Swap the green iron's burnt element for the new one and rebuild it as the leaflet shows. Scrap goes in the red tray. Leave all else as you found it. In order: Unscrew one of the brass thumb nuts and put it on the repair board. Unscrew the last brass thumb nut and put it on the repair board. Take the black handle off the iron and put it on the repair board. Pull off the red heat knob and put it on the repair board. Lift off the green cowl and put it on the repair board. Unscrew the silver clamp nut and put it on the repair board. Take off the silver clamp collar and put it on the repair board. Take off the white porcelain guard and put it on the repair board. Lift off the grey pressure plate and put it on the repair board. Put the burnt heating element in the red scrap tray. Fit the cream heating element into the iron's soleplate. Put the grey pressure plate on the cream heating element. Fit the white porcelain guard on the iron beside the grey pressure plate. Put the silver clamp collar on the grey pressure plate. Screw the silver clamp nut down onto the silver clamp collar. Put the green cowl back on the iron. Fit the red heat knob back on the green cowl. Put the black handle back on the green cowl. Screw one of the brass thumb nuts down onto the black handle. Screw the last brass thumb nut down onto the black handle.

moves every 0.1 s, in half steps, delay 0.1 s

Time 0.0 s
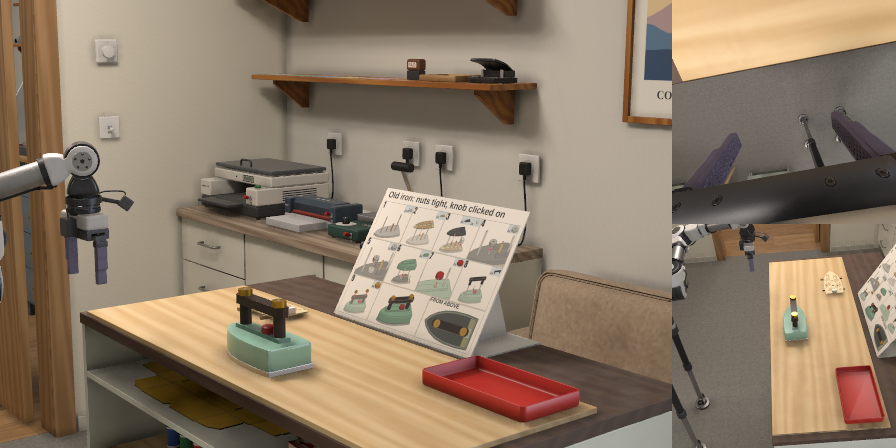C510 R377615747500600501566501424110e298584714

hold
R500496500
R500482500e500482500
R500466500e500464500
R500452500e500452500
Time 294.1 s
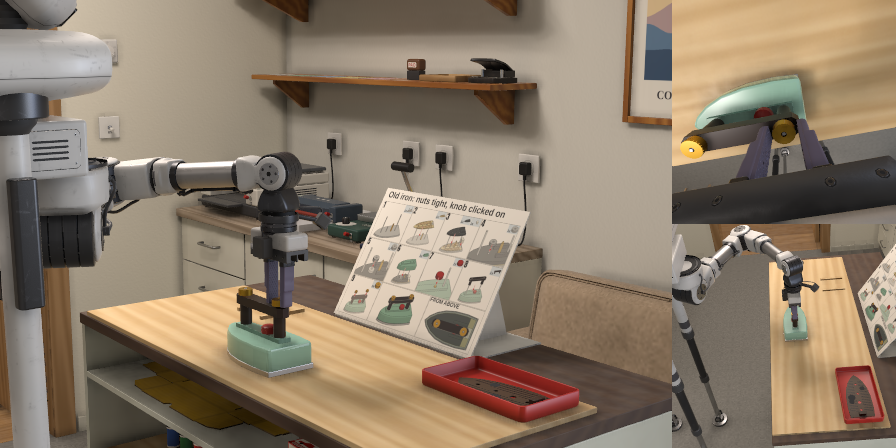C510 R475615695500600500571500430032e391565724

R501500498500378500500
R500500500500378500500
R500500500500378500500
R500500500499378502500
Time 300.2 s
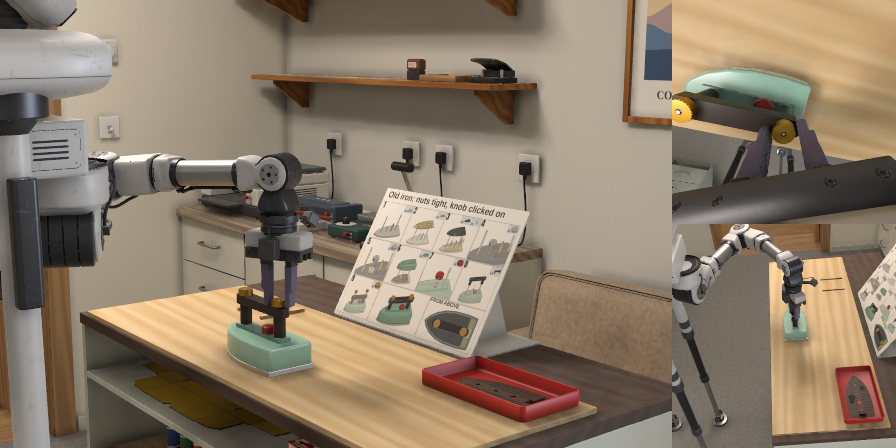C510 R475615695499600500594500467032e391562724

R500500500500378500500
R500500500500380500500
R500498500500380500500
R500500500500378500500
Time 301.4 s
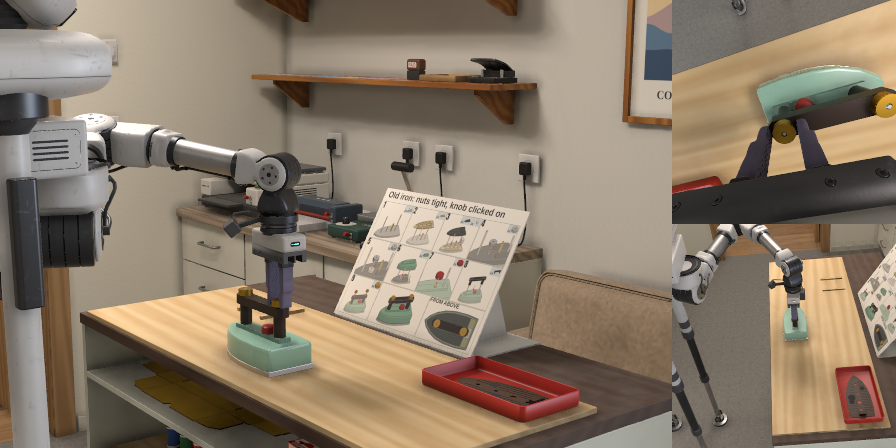C510 R475615695500600501435500576032e390544720

R500498500500378500500e502506501
R502500501499378502500e503498499
R500500500499378502500e501506503
R500500500500378500500
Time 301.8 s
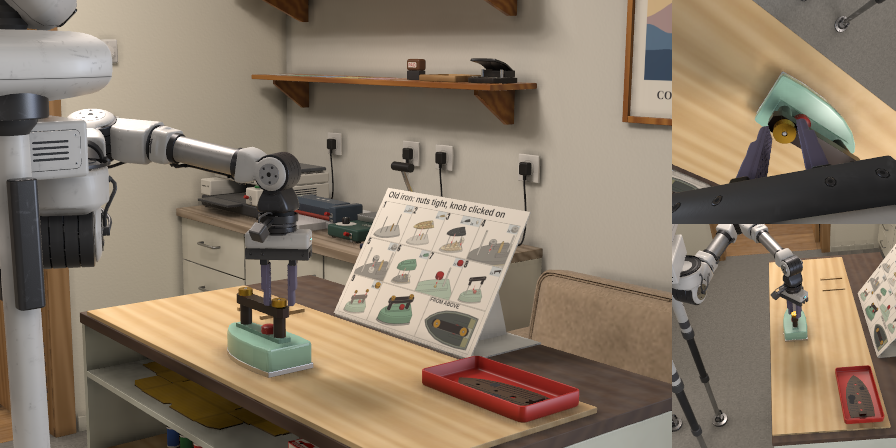C510 R475615695500600500400500499032e390543719

R500500500500388500484e501486496
R500500500500428500500
R500500500500472500500
R500500500
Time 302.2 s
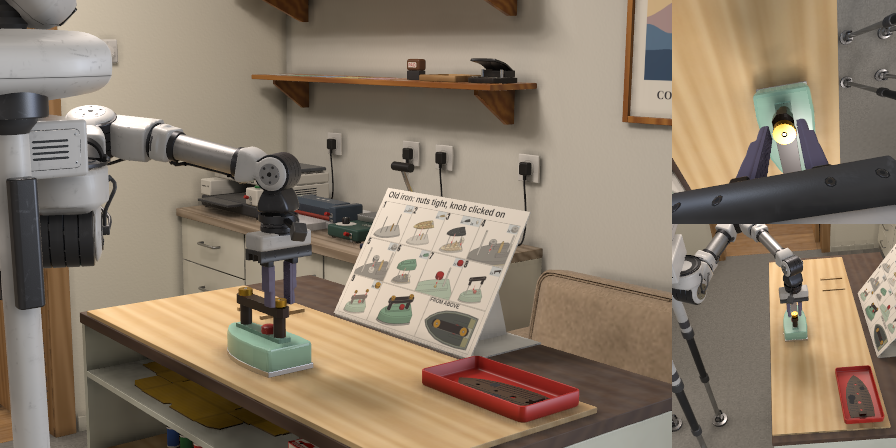C510 R475615695500600500427500432032e390542719

hold
hold
R500500500500500500500
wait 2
R500500500500548500500
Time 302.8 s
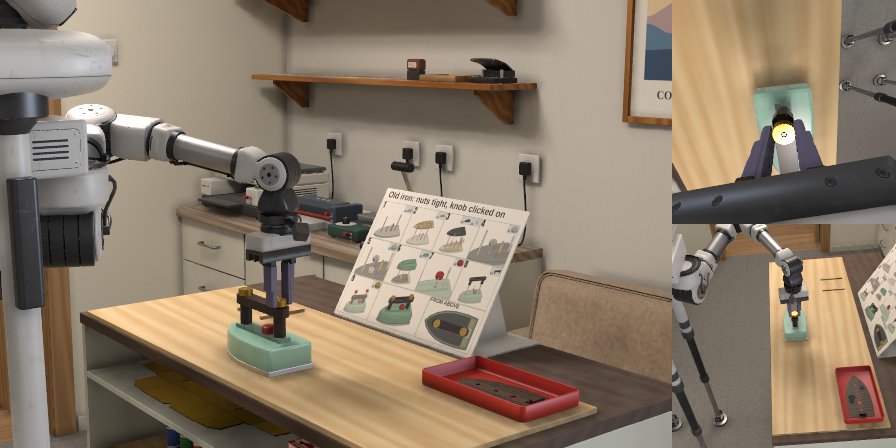C510 R475615695500600500428500430024e390541719

R500500500500596500500
R500500500500620500500
R500500500501622498500
R502500501501622498500e498540511
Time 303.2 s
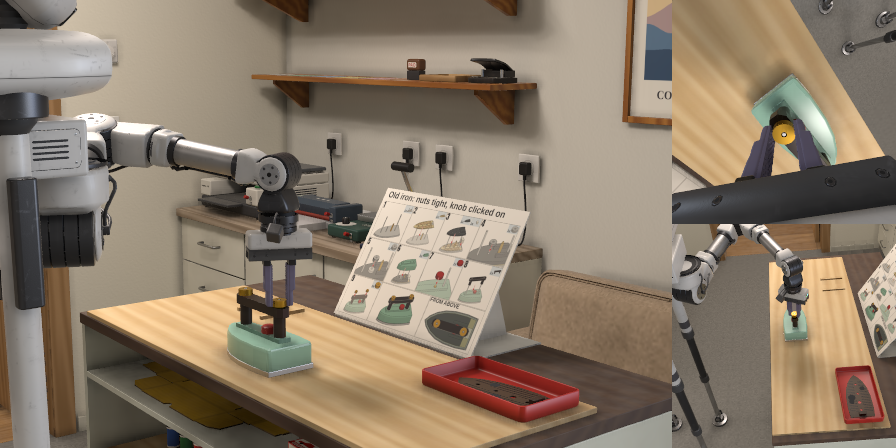C510 R475615695500600500401500489025e390545720

R502500501498620499500
R502500501498620499500
R502500501499622497500
R501500498499622497500
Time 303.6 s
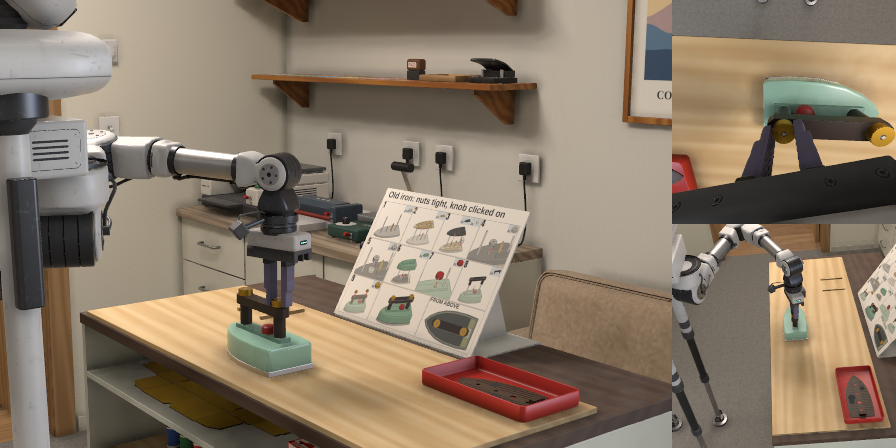C510 R475615695500600500427500569024e390553722

R501500498499622497500
R501500498498622499500
R500500500498622499500
R500500500498622499500
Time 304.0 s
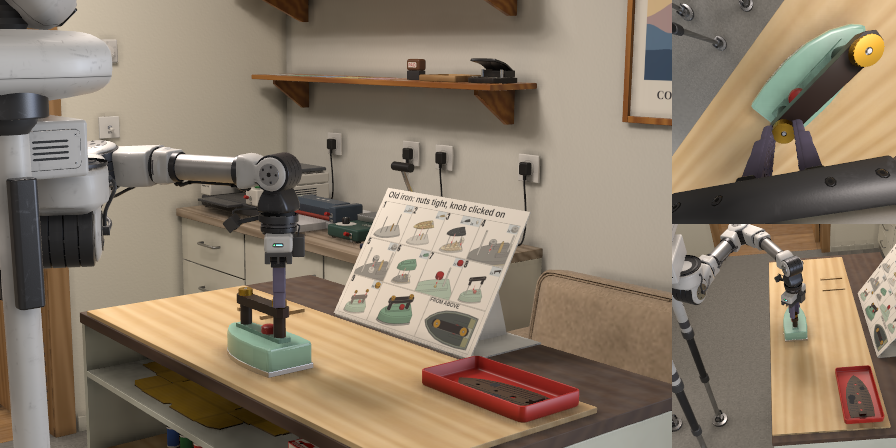C510 R475615695500600500506500600023e390558723

R500500500498620499500
R500500500498620499500
R500500500498622499500
R500500500498622499500
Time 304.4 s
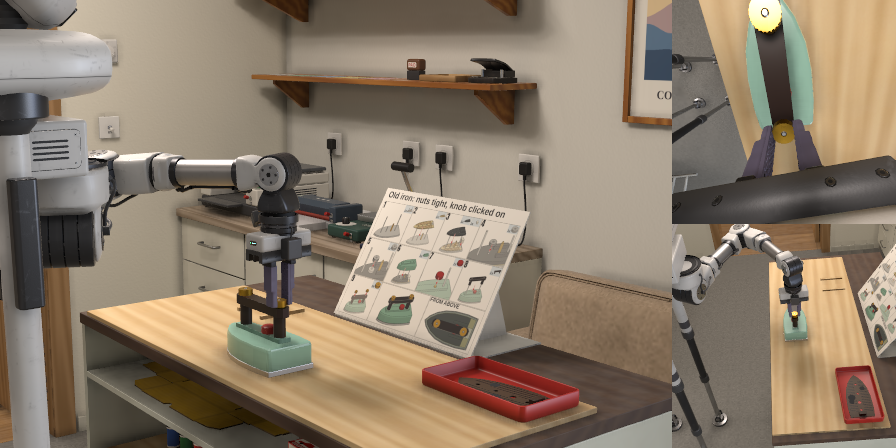C510 R475615695500600500580500560023e391562724

R500500500498622499500
R500500500498622499500
R500500500498622499500e504522501
R500500500500622500500
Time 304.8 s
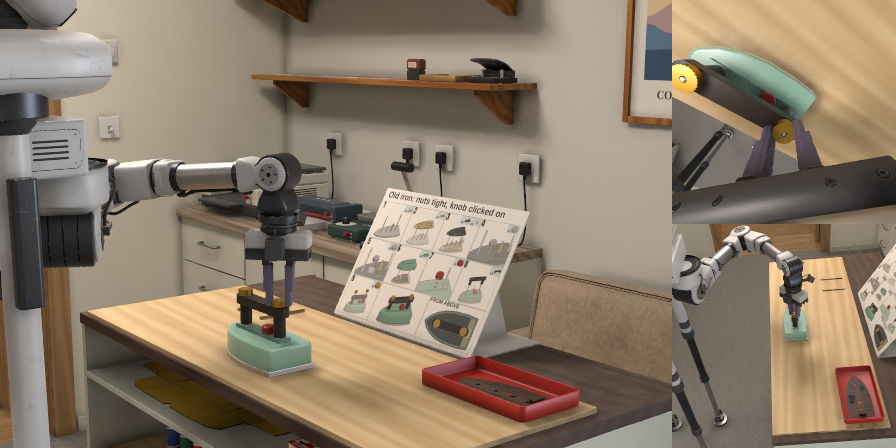C510 R475615695500600500597500477023e391566724

R500500500501622498500
R500500500499622497500
R502500501498612499500
R502500501500572500500
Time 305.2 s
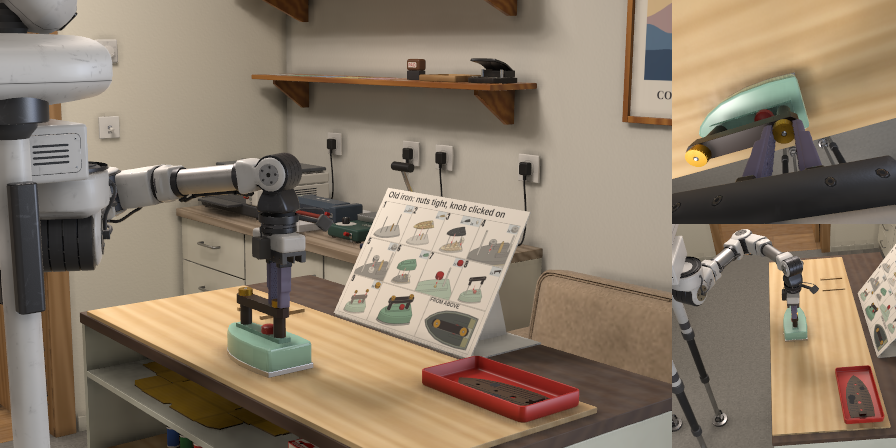C510 R475615695500600500545500411023e392570724

R502500501500528500500
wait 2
R500500500500500500510
R500500500500500500509
hold
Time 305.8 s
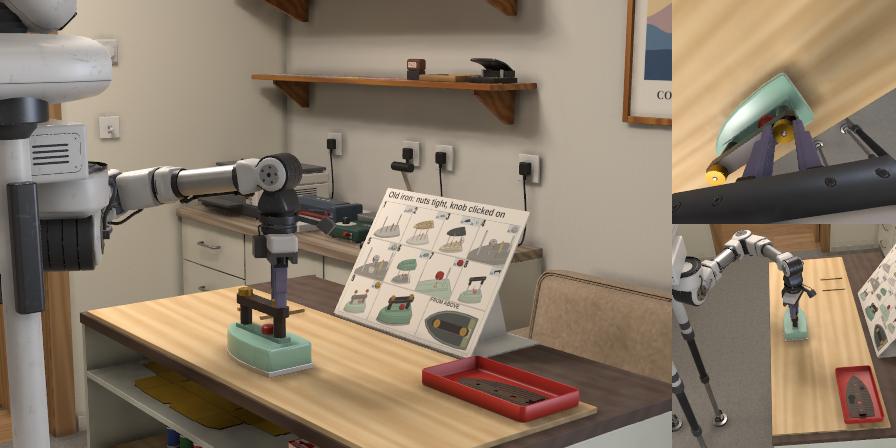C510 R475615695499600500524500403023e392571724

hold
hold
hold
R500500500500492500500
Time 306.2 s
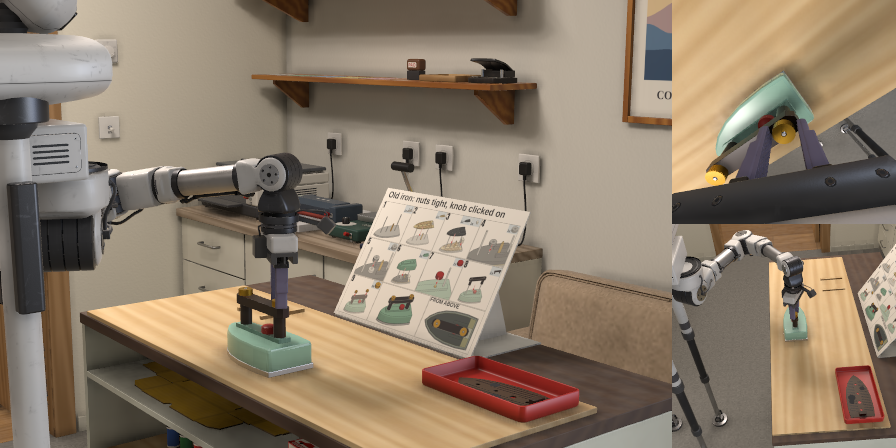C510 R475615695499600500524500403032e392571724

R500500500500452500500
R500500500500408500500
R500500500500386500500
R500500500500382500500
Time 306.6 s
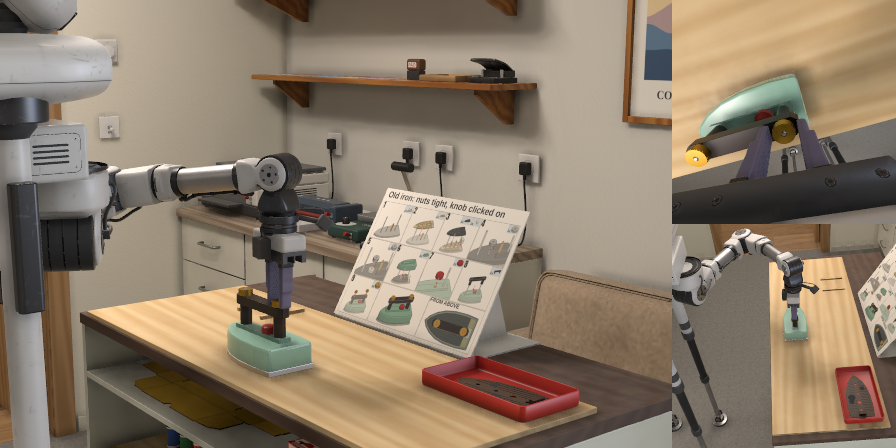C510 R475615695499600500563500422032e392569724

R500500500500380500500
R501500498500380500500e498488499
R501500498500382500500
R500500500499382502500
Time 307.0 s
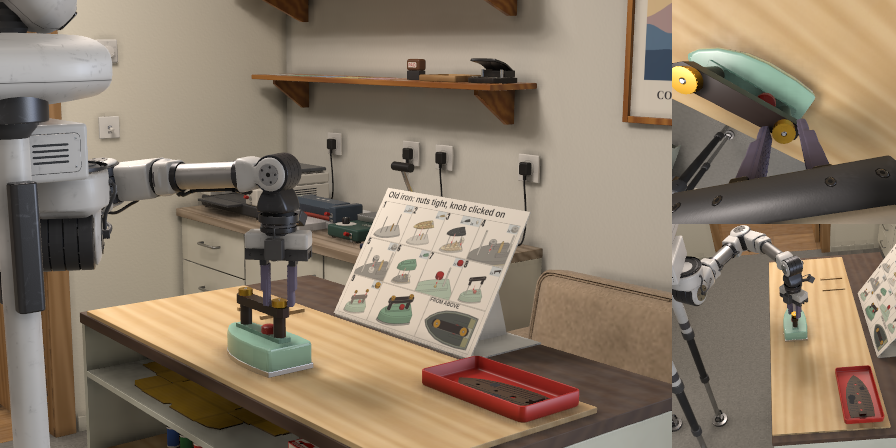C510 R475615695500600500600500496032e391566724

R500500500499380502500
R500500500500380500500
R500500500502382501500
R500498500500382500500
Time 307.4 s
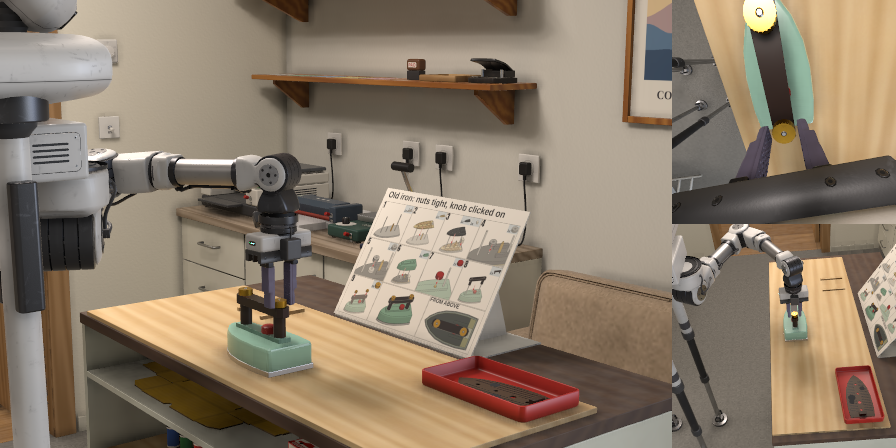C510 R475615695500600500568500573032e390561723

R502500501500380500500
R500500500500380500500e498482496
R500500500500380500500
R500500500500380500500
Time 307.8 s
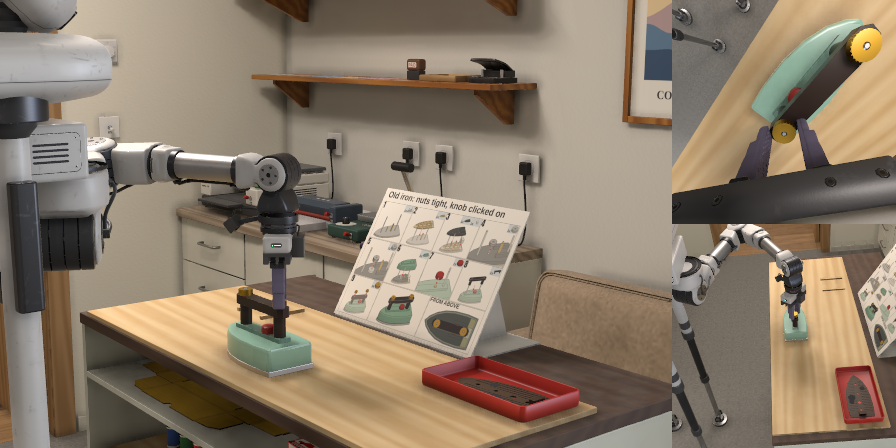C510 R475615695500600500489500599032e390556722

R500500500499382502500
R500500500499382502500
R500498500500380500500
R500498500502380501500
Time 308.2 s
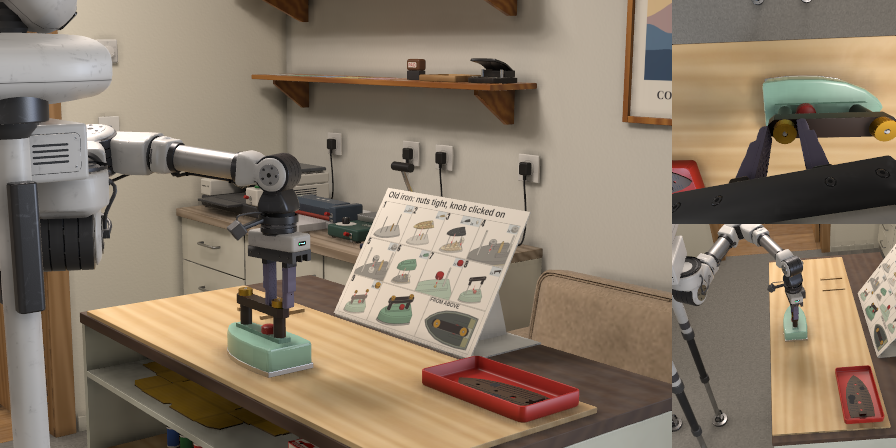C510 R476615695500600500418500557032e390550721

R500500500502382501500e504470491
R500500500500390500484
R500500500500428500500
hold
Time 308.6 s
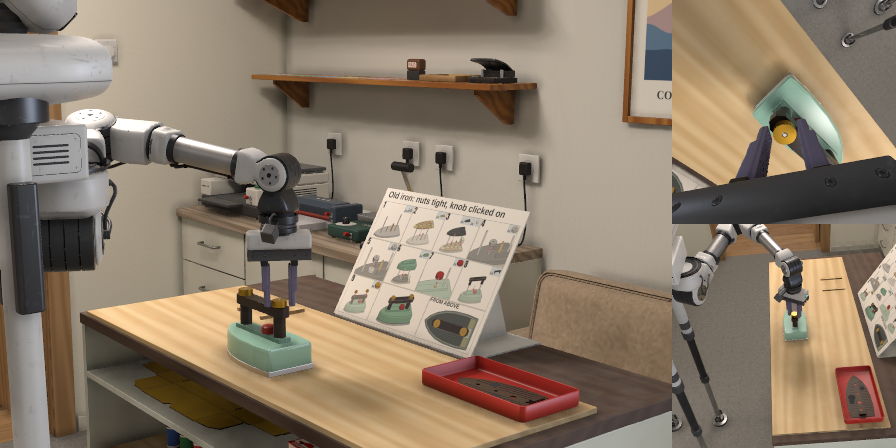C510 R475615695500600501402500481032e390543719

R500500500500496500500
hold
hold
R502500501500508500500
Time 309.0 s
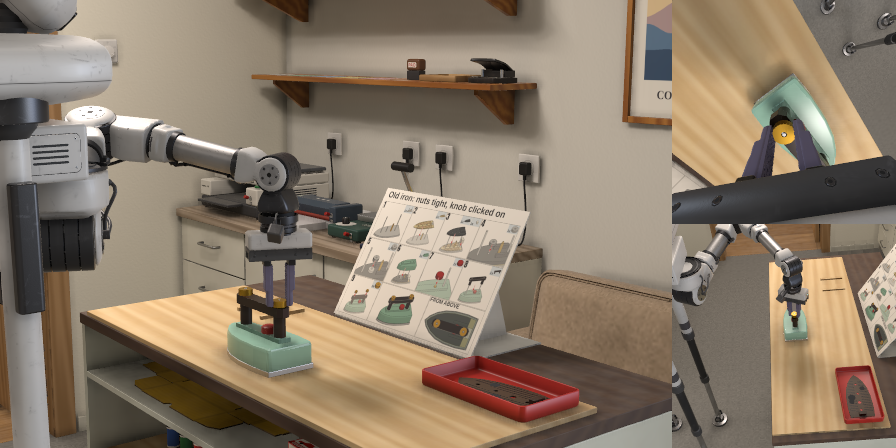C510 R475615695500600501403500476023e390542719

R502500501500548500492
R502500501498592499500
R502500501498616499500
R502500501498622499500
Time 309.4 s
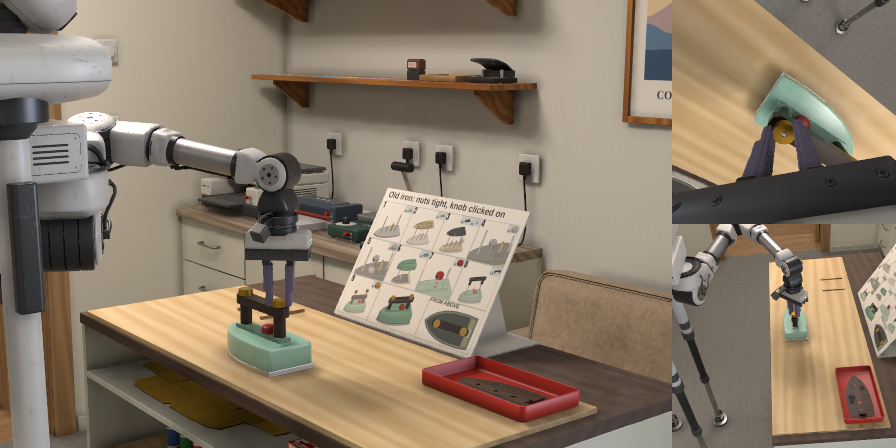C510 R475615695500600500402500518023e390545720

R502500501499624497500
R502500501499624497500
R502500501499622497500
R503500499499622497500
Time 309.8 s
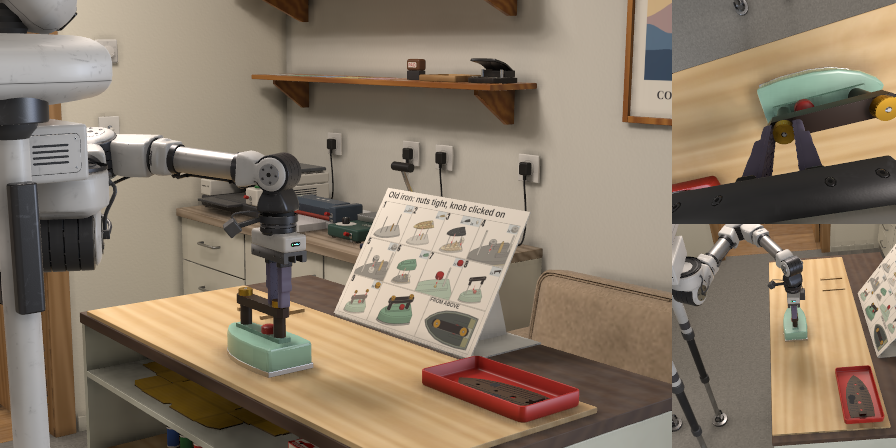C510 R475615695500600500451500587023e390552721

R503500499499622497500
R503500499498622499500
R503500499498622499500
R503500499498624499500
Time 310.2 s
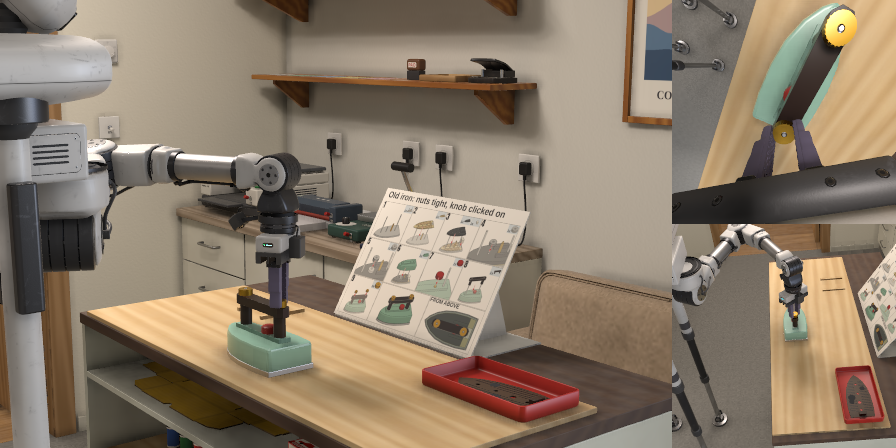C510 R475615695500600501535500594023e390557723

R501500498498624499500
R501500498498618499500
R501500498498588499500
R501500498498556499500
